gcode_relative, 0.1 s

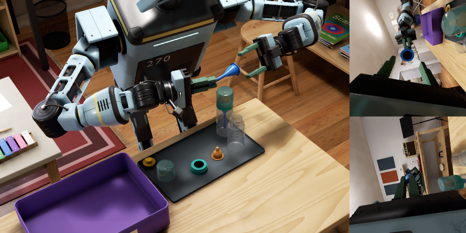R 467 -18 305, 17 99 1, 1 1 -100, 9. L 437 119 305, 26 -97 0, 48 12 -87, 64. Base. Camera 1628 -624 1277, -71 29 -64, 42 91 -6

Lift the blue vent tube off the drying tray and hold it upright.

T1 G91 G1 X0.0 Y0.0 Z0.0 A0.0 B0.0 C0.0 S8.0
